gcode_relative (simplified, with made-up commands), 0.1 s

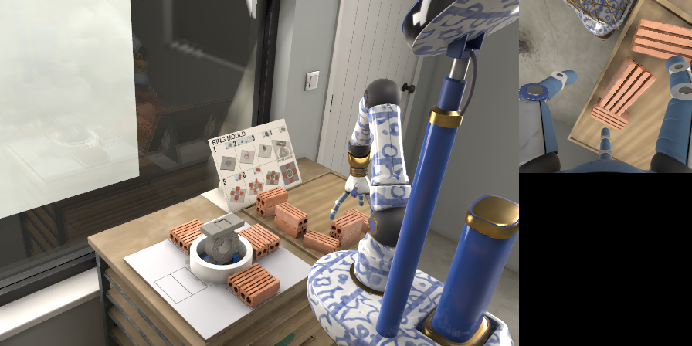R 322 -279 135, -18 1 -98, 98 -6 -18, 142, tips 0 -54 147, 81 46 141, -81 47 141. Base. Camera -384 961 984, 62 -64 -46, -69 -72 7

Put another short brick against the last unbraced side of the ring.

G91 G1 X0.3 Y-0.5 Z-6.1
